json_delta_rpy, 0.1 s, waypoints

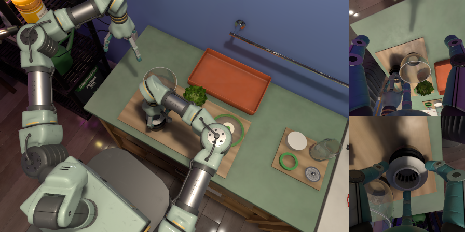R 431 131 96, 0 0 -100, -77 64 0, 77, tips 0 -46 147, 41 23 147, -39 23 146. L 544 370 260, 0 0 -100, 94 35 0, 142, tips 0 82 147, 71 -41 147, -71 -41 147. Base. Camera 148 -160 1070, 31 21 -92, 62 -79 3

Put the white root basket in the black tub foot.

{"right": {"position": {"x": -0.4, "y": -0.3, "z": -22.8}, "rotation": {"roll": -0.4, "pitch": -0.1, "yaw": -0.4}, "grip": 0.44, "thumb": {"thumb_x": 0.0, "thumb_y": 2.5, "thumb_z": 0.1}, "index": {"index_x": -5.9, "index_y": -2.2, "index_z": -1.1}, "middle": {"middle_x": 3.9, "middle_y": -2.0, "middle_z": -0.6}}, "left": {"position": {"x": -0.1, "y": -0.2, "z": -0.2}}, "base": {"forward": 0.1, "left": -0.1, "turn_left": 0.0}}
